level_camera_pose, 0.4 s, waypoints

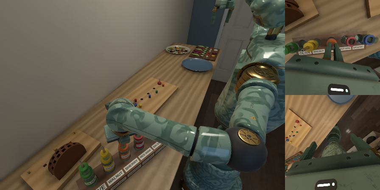R 499 192 1016, 0 100 0, 93 0 36, 110. L -92 476 336, -13 95 29, 93 2 37, 9. Base. Camera 653, -1 61 79, 100 2 0
R625548504500600500593500536110 L477619334487595529593502537009 B500500500

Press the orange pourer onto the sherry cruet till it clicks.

R624548504500600499593500536110 L477619334489595529593500536025 B500499500
